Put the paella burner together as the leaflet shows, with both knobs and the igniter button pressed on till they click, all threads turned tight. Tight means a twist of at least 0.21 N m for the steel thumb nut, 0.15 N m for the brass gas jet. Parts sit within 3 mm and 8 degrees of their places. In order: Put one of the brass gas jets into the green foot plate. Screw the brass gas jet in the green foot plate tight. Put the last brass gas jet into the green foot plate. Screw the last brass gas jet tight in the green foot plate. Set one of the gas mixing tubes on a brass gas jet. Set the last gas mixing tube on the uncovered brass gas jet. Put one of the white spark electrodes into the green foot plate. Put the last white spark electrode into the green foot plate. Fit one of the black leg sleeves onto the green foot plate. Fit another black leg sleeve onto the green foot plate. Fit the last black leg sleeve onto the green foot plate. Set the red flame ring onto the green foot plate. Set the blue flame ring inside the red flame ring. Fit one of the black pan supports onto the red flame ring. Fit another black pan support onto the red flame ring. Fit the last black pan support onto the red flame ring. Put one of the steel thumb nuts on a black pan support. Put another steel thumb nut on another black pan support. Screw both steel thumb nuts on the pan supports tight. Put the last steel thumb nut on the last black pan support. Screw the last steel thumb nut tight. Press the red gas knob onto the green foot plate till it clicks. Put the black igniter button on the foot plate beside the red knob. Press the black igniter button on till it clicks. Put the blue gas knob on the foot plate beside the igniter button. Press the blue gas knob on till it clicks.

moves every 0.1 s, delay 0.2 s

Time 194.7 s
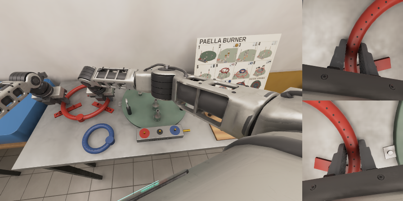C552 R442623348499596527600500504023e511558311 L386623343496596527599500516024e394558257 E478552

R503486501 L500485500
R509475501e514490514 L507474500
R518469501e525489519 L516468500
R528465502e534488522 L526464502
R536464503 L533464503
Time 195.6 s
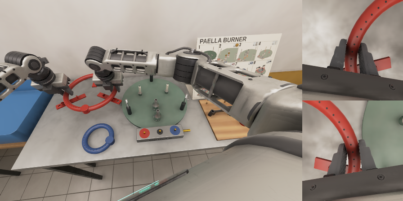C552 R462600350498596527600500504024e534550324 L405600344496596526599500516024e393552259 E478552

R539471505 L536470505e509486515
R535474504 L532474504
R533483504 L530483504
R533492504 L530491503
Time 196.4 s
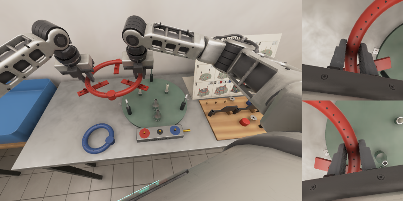C552 R493587353499596527600500504024e567545325 L436587347496596526599500516023e405547272 E478552

R552498498e548495482 L549497498
R551498495e546493479 L548497495
R548499492e542492477 L545498492
R544501491 L541500491
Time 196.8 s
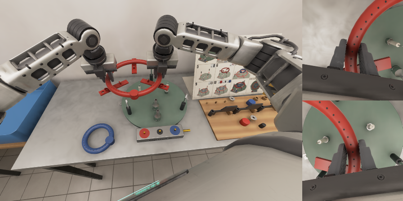C552 R515587353498596527600501504024e587543317 L458587347496596526599500516023e417547278 E478552

R534504491 L531503491
R523505493 L520504493
R511503497 L508502497
R504500499 L501499499
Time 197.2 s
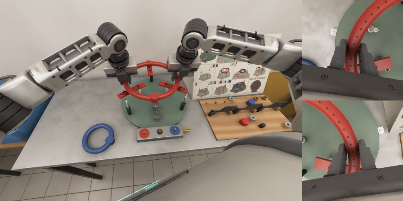C552 R532589349498596528600501504023e600541308 L475589343496596526599500516023e424549281 E478552

hold
hold
hold
R501500500500501500500
R501502500 L498498500502498502500
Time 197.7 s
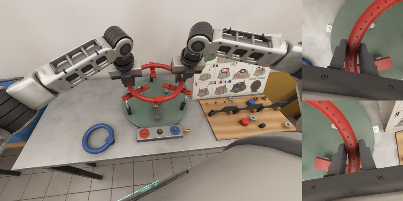C552 R533589349498596527600500504023e601541308 L476590343496596526599500516023e425549281 E478552

R501503500501501501500 L498499500
R501503500 L499500500
R501503500 L498501500
R501504500 L498502500
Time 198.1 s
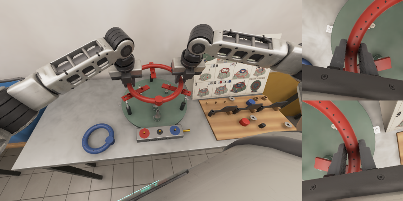C552 R533590349497596528600502505023e602541307 L476590343495596527599501516023e425550281 E478552

R501505500 L498502500
R501504500 L498503500
R501503500 L497504500
R500503500 L497503500
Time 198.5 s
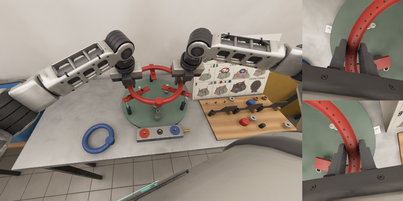C552 R533593349498596528600501504024e602542307 L476592343496596527599500515023e425551281 E478552

L497501500
R501499500
hold
hold
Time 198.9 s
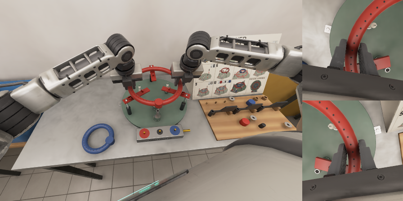C552 R533594349498596528600501504024e601542307 L476594343496596527599500516023e425552280 E478552

R500509500 L497510501
R500520500 L497521501
R500525500500501500500 L497526501
R500526501 L497529501
R500517500 L497517500
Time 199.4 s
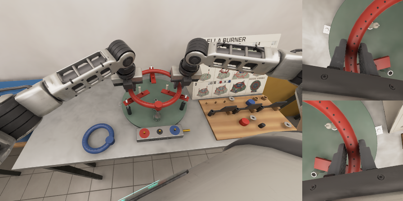C552 R533602349498596528600501504024e601545307 L476601343496596528599500515024e425555279 E478551

R501508499 L498509500
R501503500
L498502500500498501500
hold
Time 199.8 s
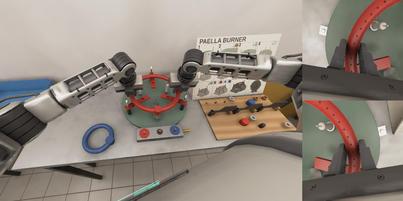C552 R533607349498596528600501504023e601546307 L476606343496596528599500515023e426558279 E478552

hold
R500499500500500500500 L500500500500500500500
hold
hold
hold
R500498500
hold
hold
hold
R500500500500500500511 L500500500500500500511
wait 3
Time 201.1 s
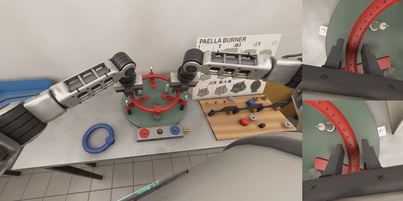C552 R533607349498596528600501504034e601546307 L476606343496596528599500515034e426558279 E478552

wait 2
R500500500 L500498500
R500493500500501500500 L499492500500498501500
R500485500 L497484500
R502478499500502500500 L496478499
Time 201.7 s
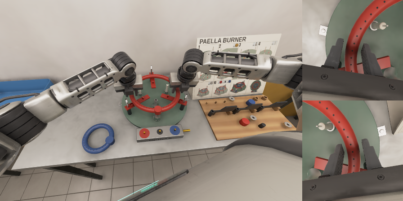C552 R533605349498596528600501503034e601546307 L476604343495596528599501517034e426557279 E478552

R506475498499505500490 L492476497499501500517
R518478491497516500500 L480479489497504500500
R533484484495528501500 L468484480495507500500
R543494477493537502500 L467491470494509499500
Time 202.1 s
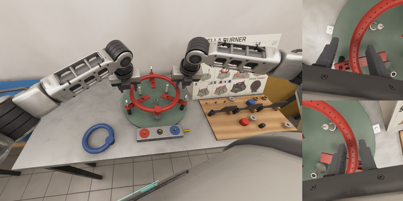C552 R537596347501596526600501492024e603542305 L471595341495596526599501514051e421554278 E478552

R549502474492543503500 L473498461493510499500
R551506473492546504500 L482510457493510500500e470506478
R551507473492547506500 L491520455493510500500
R550509473494546507500 L498527451492510500500
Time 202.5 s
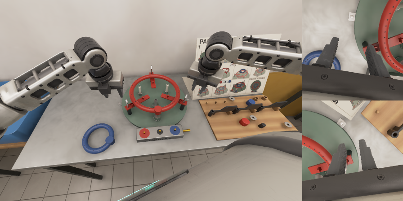C552 R557595336509599512576501435024e614534293 L459594325499598518600501500051e406555270 E478552

R548511475495544507500 L500529447492511501500
R538515480497535506500e509478467 L499530447492511501500
R526520487499525504500 L498529452492510501500
R512522494499513502500 L497524465494507501500
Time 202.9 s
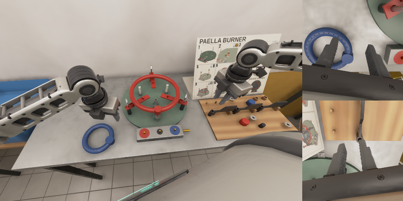C552 R579602325501600501517500401024e622522275 L458608300501600505598500481051e399562260 E478552

R504521498 L496518479496505500500
R500513500 L497510490
hold
L500500500
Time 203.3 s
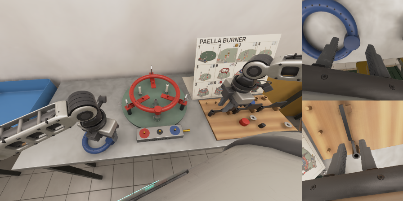C552 R581609324500600499510499400024e622522274 L457615292500600500597500475051e396565253 E478552

hold
R500500501
hold
L500506500
L499517501500500501500
L499521501
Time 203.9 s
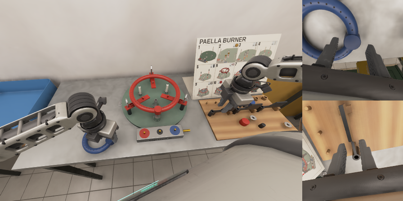C552 R581609324500600500510500401024e622522274 L457615292500600500597500475051e396566253 E478552

L500516500
L500509500
hold
hold
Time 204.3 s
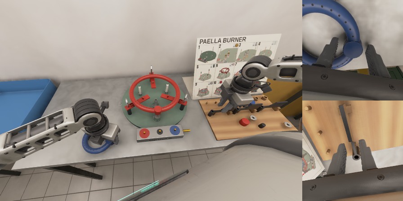C552 R581609324500600500510500401024e622522274 L457623292500600500597500475051e397568252 E478552

L500500500500500500462
hold
hold
hold
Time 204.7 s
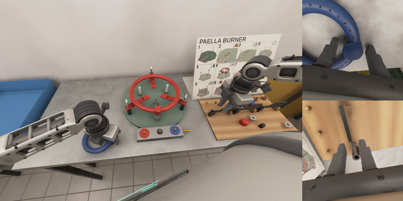C552 R581609324500600500510500401024e622522274 L457623292500600500597500475037e397568252 E478552

hold
hold
L501491501500501500500
L502482502500502500500
L505475505500504500500
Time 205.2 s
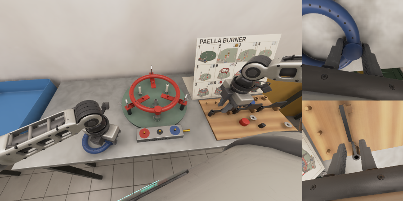C552 R581609324500600500510500401024e622522274 L457622292500600500597500475034e397568252 E478552

L509469508501506500500
L515461512501510501500e510482525
L519455516500514501500e514475532
L521453519500516501500e516465535
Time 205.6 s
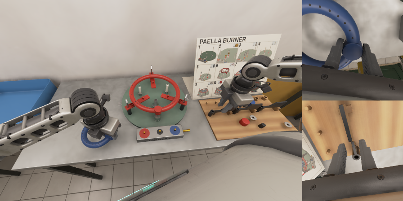C552 R581609324500600500510500401024e622522274 L461609295500600500594500465034e399563259 E478552

L522455520500516501500e516458533
L520462517500514500500e516462526
L519472516501513500500e518473520
L523486521501517500500e525485519
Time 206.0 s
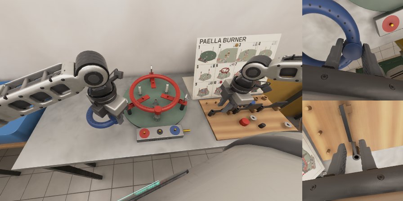C552 R581609324500600500510500401024e622522274 L471588304500600500582500442034e406547273 E478552

L531497527501522501500e533491520
L537502532501526501500
L539502534501528500500
L536504531501526500500
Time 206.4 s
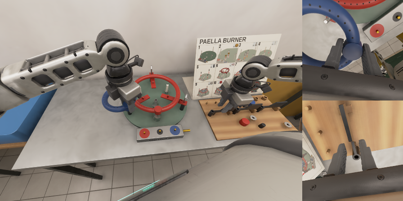C552 R581609324500600500510500401024e622522274 L483587314500600499561500421034e420542281 E478552

L532507528502523500500
L530516527502521500500
L529525525501520500500
L523526520501516500500
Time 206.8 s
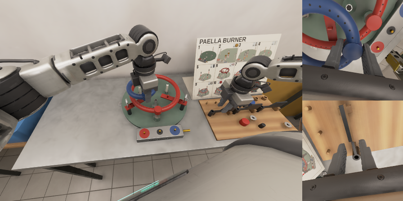C552 R581609324500600500510500401024e622522274 L500593328500600499524499403034e439541286 E478552

L515521514502511501500
L507512508502506500500
L502504503
hold
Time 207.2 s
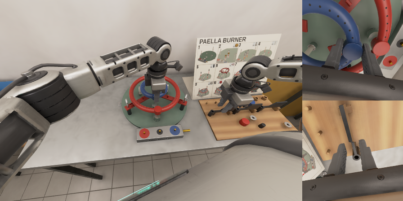C552 R581609324500600500510500401024e622522274 L506600333500600500510500400034e451543286 E478552

hold
L500500500
L500501500
L500502500
L501502500
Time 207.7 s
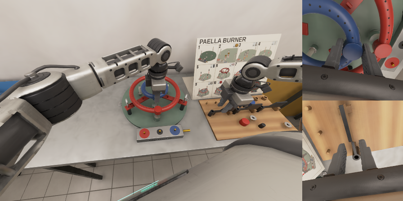C552 R581609324500600500510500401024e622522274 L506601333500600500510500400034e451544286 E478552

L501503500
L500504500
L500504500
L500503501
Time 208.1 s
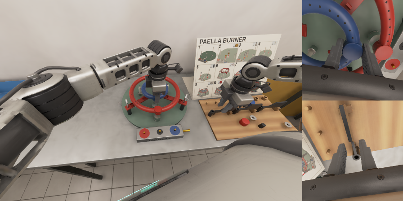C552 R581609324500600500510500401024e622522274 L506602333500600500510500400034e451545286 E478552

L500504501
L500504500501500501500
L500504500
L500504500
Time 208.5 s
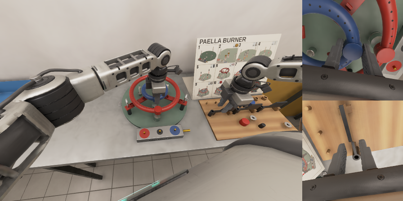C552 R581609324500600500510500401024e622522274 L506605333500600500510500401034e452546286 E478552

L500503500
hold
hold
L500501500500500500511
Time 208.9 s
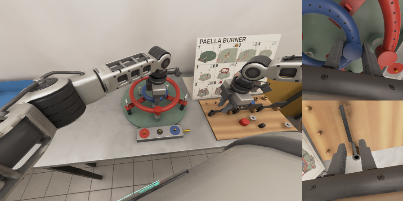C552 R581609324500600500510500401024e622522274 L506606333499600500510501401034e452546285 E478552

hold
hold
hold
hold
hold
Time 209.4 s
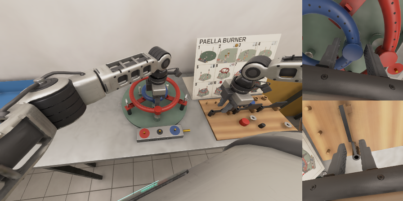C552 R581609324500600500510500401024e622522274 L506607333499600501510501401045e452547285 E478552

R500509500 L500491500
R500518500501500500500 L499481500
R500517500 L496475499500498500500e492485504
R500510500500500500476 L489473496500495500500
R500504500 L473473491499489500500
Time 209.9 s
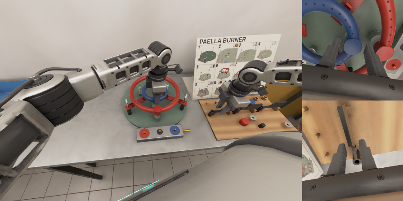C552 R581615324500600500510500401024e621523276 L504598333499600501512501401045e450543286 E478552

L459476486499483499500
L449481483500479499500
L445486481500478500500
L443489480499477500500e445498482
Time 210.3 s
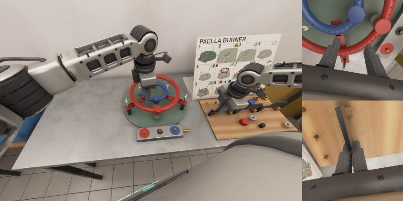C552 R581615324500600500510500401006e621523277 L486588327500600501538501407045e431540285 E478552

L442491480499476500500
L442492481499476500500
L442493480499477500500
L442493480499477500500
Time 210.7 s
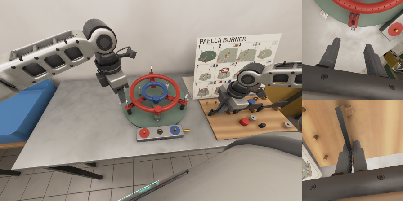C552 R581615324500600500510500401006e621523277 L461584318500600501568500426045e407540275 E478552

L443493481500476500500
L444493481500477500500
L448495482499479500500e470494463
L460499486499483501500
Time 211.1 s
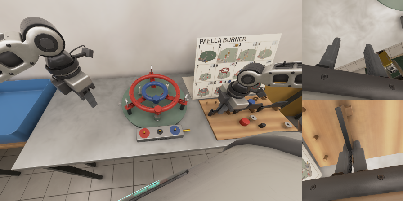C552 R581615324500600500510500401006e621523277 L439581311500600501587500451045e389540259 E478552

L473502491499489501500
L486503496500495500500
hold
hold
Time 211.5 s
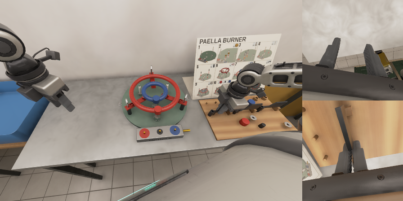C552 R581615324500600500510500401006e621523277 L426581306500600501594500467045e383539249 E478552

hold
hold
R499493500
R499485500
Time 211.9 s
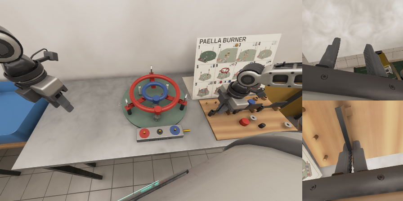C552 R581615324500600500510500401006e621523277 L426581306500600501594500467045e383539249 E478552

R498478501500497500500
R494474502500491500500
R485473504500477500500
R475473506500464500500
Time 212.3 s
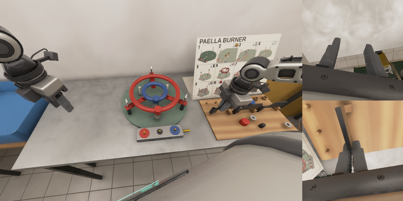C552 R579607324500600500517500401006e622521274 L426581306500600501594500467045e383539249 E478552

R470477507500456500500
R468480507500453500500
R468482508500452500500
R468483508500452500500
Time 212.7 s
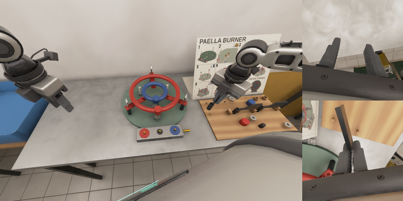C552 R565595327500600500578500437006e620526280 L426581306500600501594500467045e383539249 E478552

R468484507500452500500
R468484507500452500500
R468484508500453500500
R468484508500453500500e480511529
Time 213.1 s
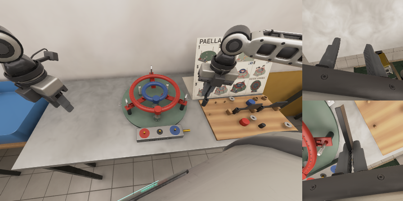C552 R553589330500600500600500496006e614534292 L426581306500600501594500467045e383539249 E478552

R470485507500456500500
R473488506500459500500
R474495506500460500500
R475501506500461500500
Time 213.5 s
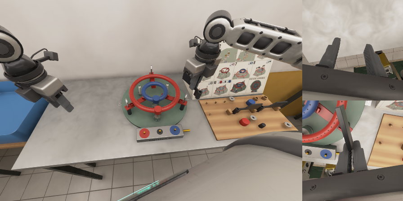C552 R538583334500600500576500566006e605538305 L426581306500600501594500467045e383539249 E478552

R479504505500469500500
R485505503501478501500
R492503501501489501500
R498501500500497500500
